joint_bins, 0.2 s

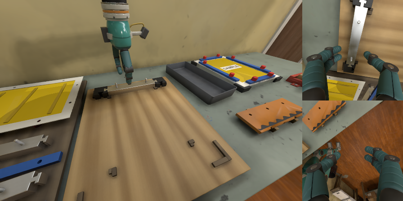R joints 98 109 -95 119 -77 78 -62, 333 -432 199, -1 0 -100, 1 -100 0, 59, tips 0 -39 146, 12 38 147, -12 38 147. L joints 71 47 -59 95 73 -94 96, 484 165 87, 3 5 -100, -80 -60 -5, 54, tips 0 36 145, 12 -35 147, -12 -35 147. Torso joints 483. Base. Head 12 41. Camera 191 17 247, 74 15 -66, 20 -98 0

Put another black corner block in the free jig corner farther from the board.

128 128 128 128 128 128 128 122 128 128 128 128 128 128 128 128 128 110 159 139 157 134 131 141 111 128 128 128 128 128 128 128 128 128 128 128 128 128 128 128
